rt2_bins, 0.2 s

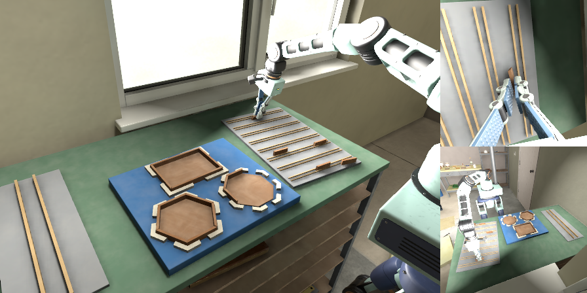R 735 -246 40, 25 -3 -97, 96 -10 25, 6. Base. Camera -1 645 620, 61 -57 -55, -66 -75 4

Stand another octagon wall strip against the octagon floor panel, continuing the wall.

0 128 128 128 128 128 128 254 128 128 128
